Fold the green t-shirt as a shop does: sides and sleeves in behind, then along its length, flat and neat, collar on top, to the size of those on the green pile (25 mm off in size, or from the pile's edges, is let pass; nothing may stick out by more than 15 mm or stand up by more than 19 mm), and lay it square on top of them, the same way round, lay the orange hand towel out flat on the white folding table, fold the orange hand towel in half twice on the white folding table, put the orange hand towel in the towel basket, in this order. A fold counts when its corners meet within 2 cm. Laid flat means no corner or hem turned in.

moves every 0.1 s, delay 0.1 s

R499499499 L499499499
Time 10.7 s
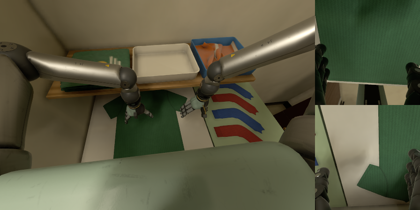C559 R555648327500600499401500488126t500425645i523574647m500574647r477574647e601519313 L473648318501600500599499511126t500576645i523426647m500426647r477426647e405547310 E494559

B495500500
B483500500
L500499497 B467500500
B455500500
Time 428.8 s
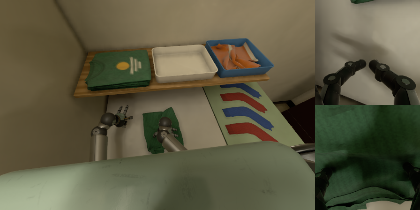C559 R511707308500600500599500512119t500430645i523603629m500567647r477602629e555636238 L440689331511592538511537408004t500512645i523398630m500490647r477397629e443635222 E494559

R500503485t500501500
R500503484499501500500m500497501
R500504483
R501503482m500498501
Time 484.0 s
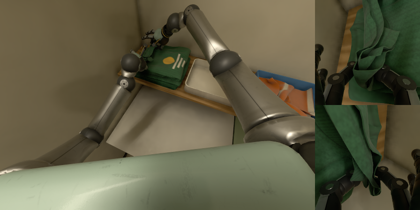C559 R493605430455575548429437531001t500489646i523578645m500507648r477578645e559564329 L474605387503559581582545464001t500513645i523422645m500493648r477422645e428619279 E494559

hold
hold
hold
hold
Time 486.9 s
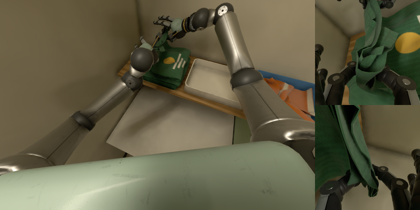C559 R511584422436552556450416521001t500489646i523578645m500507648r477578645e584578321 L492584380508546589578552466001t500513645i523422645m500493648r477422645e421606293 E494559

R516482491503500506500 L516482491504502500500
R516482491503500506500 L515482491503502500500
R515482491502500506500 L516482491503502500500
R516482491502500506500 L516482491503502500500
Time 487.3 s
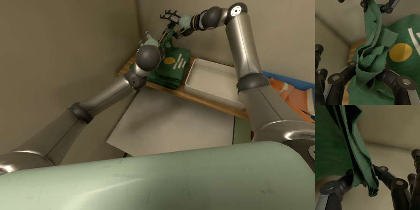C559 R519576419431543558459410518001t500489645i523578645m500507648r477578645e591581316 L500576376511540591577555466001t500512645i523422645m500493648r477422645e422597300 E494559

R516482491503500505500 L515482491503502500500
R516482491503500505500 L515482490503502500500
R515482491502500505500 L516481490503502500500
R515482491502500505500 L515481491503501500500
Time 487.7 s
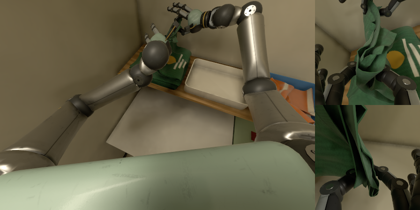C559 R526568415428535560467407515001t500489645i523578645m500507648r477578645e597582313 L507568373513536592576556467001t500512645i523422645m500493648r477422645e424590305 E494559

R515482491503499506500 L515483492503501501500
R515483491503499506500 L515482491503502501500
R515483492502500506500 L515483491503503500500
R514483492502500506500 L514483491503502500500
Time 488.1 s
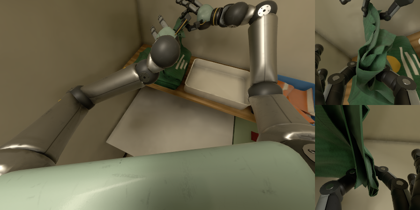C559 R532562413425528560474404511001t500489645i523578645m500507648r477578645e600583310 L513562370515533593574559468001t500512645i523422645m500493648r477422645e427585308 E494559

R513484492503500506500 L513483492503502500500
R512483492503500506500 L512483493503502500500
R510483493502500505500 L510483493503502500500
R509483494502500504500 L508483494503502500500
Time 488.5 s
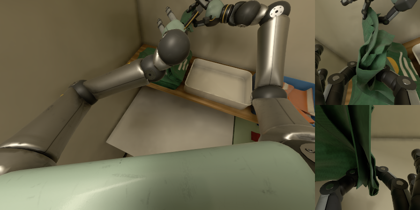C559 R539554410423519561482402508001t500489645i523578645m500508648r477578645e603585308 L520555368518529594573560468001t500512645i523422645m500493648r477422645e432580311 E494559

R507483495502500504500 L507483494
R507482495502500503500 L507482495502501500500
R506482495502500503500 L506482495
R505481495501500503500 L505482495502501500500
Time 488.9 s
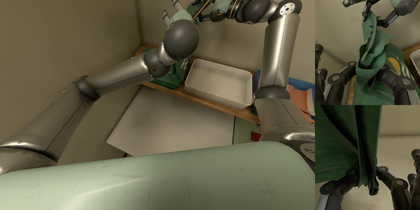C559 R543546408422512562488401505001t500489645i523578645m500508648r477578645e605584307 L524546366520526595572561469001t500512645i523422645m500493648r477422645e437576312 E494559

R504482495501500502500 L504482495
R504482496501500502500 L504482496501501500500
R503482496501500502500 L504482496501501501500
R502483496501500502500 L502484496502501500500
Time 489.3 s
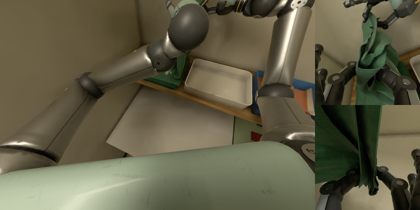C559 R545540407422509562491400504000t500489645i523578645m500508648r477578645e605582307 L526540365521524595572562469001t500512645i523422645m500493648r477422645e440574313 E494559

R501489497 L501490497
hold
L498498498
hold
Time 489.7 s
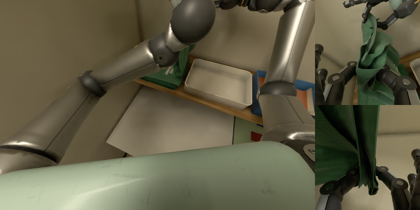C559 R546536407422507562493400503000t500489645i523578645m500508648r477578645e605580308 L528536365521523595571563469001t500512645i523422645m500493648r477422645e442573314 E494559

hold
L499499498
hold
R498498498 L499499497
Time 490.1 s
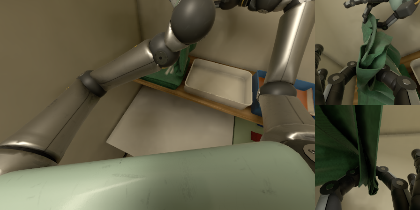C559 R546536407422507562493400503000t500489645i523578645m500508648r477578645e606580308 L527536364521523595571563469001t500512645i523422645m500493648r477422645e442573314 E494559

hold
hold
hold
hold
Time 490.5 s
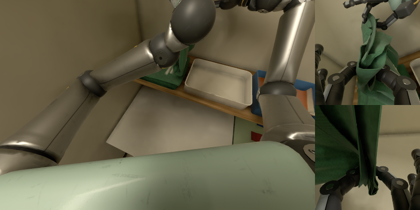C559 R546536407422507562493400503000t500489645i523578645m500508648r477578645e605580308 L528536364521523595572563469001t500512645i523422645m500493648r477422645e442573314 E494559

hold
hold
hold
hold
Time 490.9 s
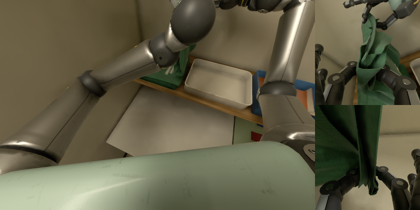C559 R546536407422507562493400503000t500489645i523578645m500508648r477578645e605580308 L528536364521523595571563469001t500512645i523422645m500493648r477422645e442573314 E494559

hold
hold
hold
hold
